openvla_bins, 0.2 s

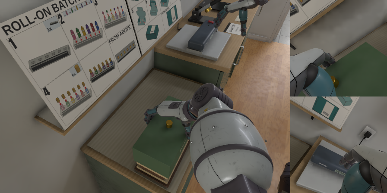R 436 -349 1047, -1 69 72, -78 -46 43, 119, tips 21 -14 152, 30 130 154, 6 130 155. L 90 116 763, -1 70 72, 86 37 -35, 119, tips 22 20 148, 30 -138 148, 6 -137 151. Camera 783, -2 -71 -70

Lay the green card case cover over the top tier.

128 128 128 128 128 128 255 128 128 128 128 128 128 128 128 128 129 129 129 127 129 128 255 128 128 128 128 128 128 128 128 128
